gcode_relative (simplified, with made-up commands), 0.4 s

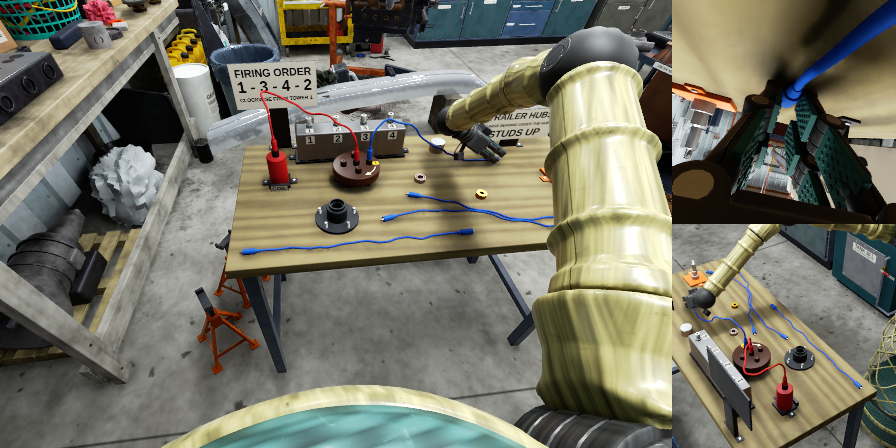R 829 -795 31, -14 -81 -57, 99 -17 0, 15. Base. Camera 127 -24 620, 66 -20 -72, -29 -96 0

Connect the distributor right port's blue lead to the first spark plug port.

G91 G1 X3.4 Y3.6 Z13.5 A1.1 B-0.4 C-0.1 S0.0
